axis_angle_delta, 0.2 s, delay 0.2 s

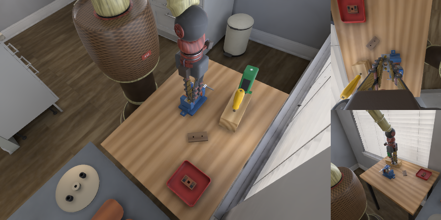R 558 -75 178, 0 0 -100, -100 -6 0, 20. Camera 840 -403 737, -46 31 -83, 71 70 -13

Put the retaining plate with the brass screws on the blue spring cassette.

position: -4.3 5.6 1.3; rotation: 0.62 0.78 -0.03 0.5; gripper: 1.2
